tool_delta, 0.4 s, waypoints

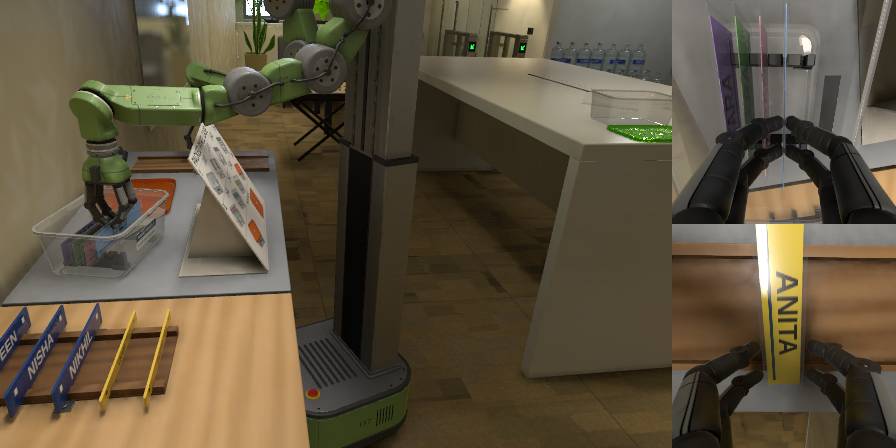R -461 508 1766, -1 100 0, -98 -1 -18, 51, tips 18 -33 146, 18 33 147, -18 33 146, -18 -33 146. L -477 463 1021, 0 100 1, 99 1 -10, 0, tips 19 8 147, 18 -8 146, -18 -7 147, -18 8 147. Base. Camera 1410, 1 41 91, 100 -3 0

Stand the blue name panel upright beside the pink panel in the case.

R499499499500500500499t500500500i500500499m500500500r500500500 L500500510504500500500t500488495i500516492m500517492r500482491 B501500500
